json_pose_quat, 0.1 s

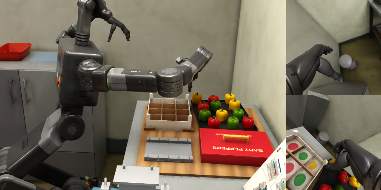R 540 -101 925, -1 9 -100, 9 99 9, 40, tips 15 12 127, 22 86 128, 5 50 108, -10 40 66, -22 39 59. L 324 433 1051, 0 0 -100, -100 0 0, 96, tips 15 12 123, 21 -106 124, 4 -106 125, -13 -107 122, -28 -104 102. Base. Camera -146 -1572 1517, 28 89 -37, 96 -29 1
{"right": {"position": [0.540, -0.101, 0.925], "rotation": [0.008, -0.046, -0.998, -0.047], "gripper": 0.040, "thumb": [0.015, 0.012, 0.127], "index": [0.022, 0.086, 0.128], "middle": [0.005, 0.050, 0.108], "ring": [-0.010, 0.040, 0.066], "little": [-0.022, 0.039, 0.059]}, "left": {"position": [0.324, 0.433, 1.051], "rotation": [0.002, 0.707, -0.707, 0.000], "gripper": 0.096, "thumb": [0.015, 0.012, 0.123], "index": [0.021, -0.106, 0.124], "middle": [0.004, -0.106, 0.125], "ring": [-0.013, -0.107, 0.122], "little": [-0.028, -0.104, 0.102]}, "base": [0.000, 0.000, 0.000]}

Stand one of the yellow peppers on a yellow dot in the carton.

{"right": {"gripper": 0.070, "thumb": [0.015, -0.013, 0.123], "index": [0.016, 0.106, 0.123], "middle": [0.006, 0.045, 0.077], "little": [-0.021, 0.038, 0.059]}, "left": {"position": [0.324, 0.432, 1.051]}}
